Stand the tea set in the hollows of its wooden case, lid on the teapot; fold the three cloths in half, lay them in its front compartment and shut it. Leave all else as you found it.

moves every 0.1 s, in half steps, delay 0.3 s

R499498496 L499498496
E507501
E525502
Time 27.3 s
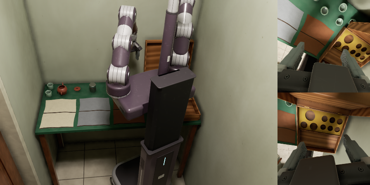C541 R572746641500600501587500549094e569635597 L498758624500600499587500549094e491651575

E553505
E584508
E613511
E637513
E655514
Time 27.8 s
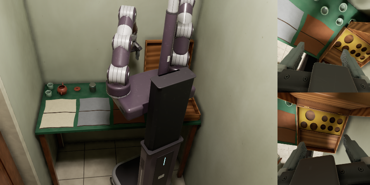C541 R572746641500600501587500549094e569635597 L498758624500600499587500549094e491651575

E666515
E669516
E663516
E650514
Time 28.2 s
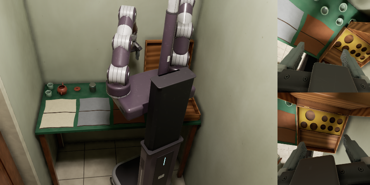C541 R572746641500600501587500549094e569635597 L498758624500600499587500549094e491651575

E629512
E603510
E571507
hold
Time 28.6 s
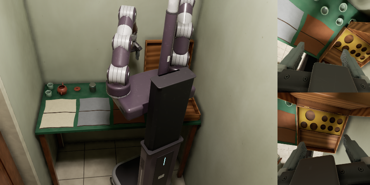C541 R572746641500600501587500549094e569635597 L498758624500600499587500549094e491651575

hold
hold
hold
hold
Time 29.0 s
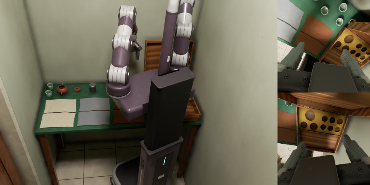C541 R572746641500600501587500549094e569635597 L498758624500600499587500549094e491651575

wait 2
B498501498
B492506490
L500498496 B482515478
B471524465
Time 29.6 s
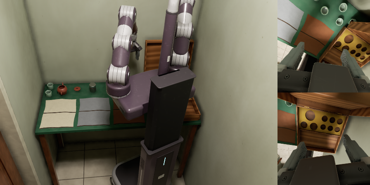C541 R572746641500600501587500549094e569635597 L498758624500600499587500549094e491651575

B462531454
B456537445
B452541440
B451542439
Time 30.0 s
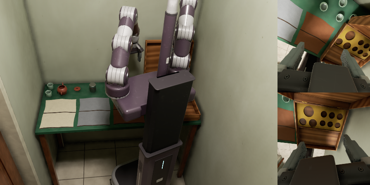C541 R577747632500600500590500544094e571635585 L503758619500600498590501544094e492651568

B453540442
B458536447
B465530455
B473522466
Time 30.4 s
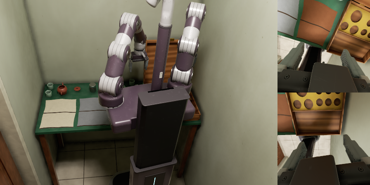C541 R588746596500600501596500528094e575635553 L512758595500600499596500528094e494651550

B483513479
hold
hold
hold
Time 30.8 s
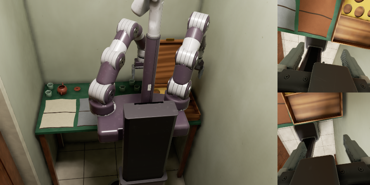C541 R592745568500600501599500515094e574635528 L517757577500600499599500515094e493652535

hold
hold
R495494491
hold
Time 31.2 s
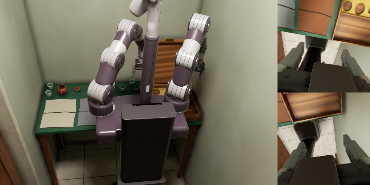C541 R593746566500600501599500513094e574635526 L518758577500600499599501513094e493652534

hold
hold
E497500
E479499
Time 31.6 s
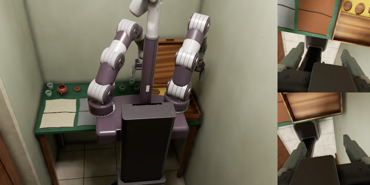C541 R593746565500600501599500513094e573635525 L518758576500600499599500513094e493651534

E449498
E413497
L498498497 E383496
E365495
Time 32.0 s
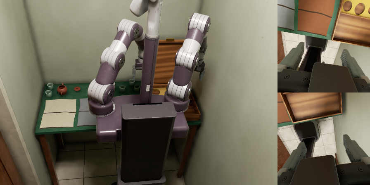C541 R593746566500600501599500513094e574635526 L518758577500600499599500513094e493652534

E361495
E373495
E398496
E434498
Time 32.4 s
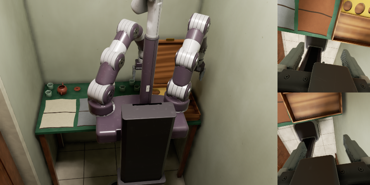C541 R593746566500600501599500513094e574635526 L518758577500600499599500513094e493652534

hold
hold
hold
hold
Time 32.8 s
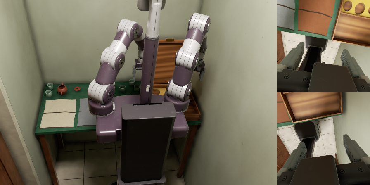C541 R593746566500600501599500513094e574635525 L518758577500600499599500513094e493651534

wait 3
R498502498 L498504498
R498514498e500516500 L498514498e500516500
R498528498e500532498 L498528498e500532500
R499540496e500542498 L498540498e500542500
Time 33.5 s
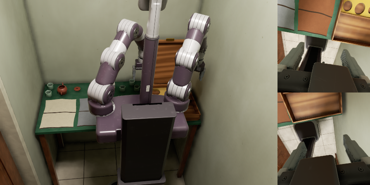C541 R593746566500600501599500513094e574635526 L518758577500600499599500513094e493651534

R498548498e503546505 L498548498e501548504
R496552497e503548508 L498552498e501550504
R496546497e501546504 L498546498e502546502
R498540498e500542500 L498540498e500542500
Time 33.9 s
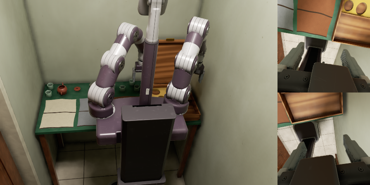C541 R593752566500600501599500513094e574641526 L518764577500600499599500513094e493657534

R499538496e500542500 L498540498e500542500
R499540496e500542500 L498540498e500544500
R498540498e500544500 L498540498e500544500
R498540498e500544500 L498540498e500542500
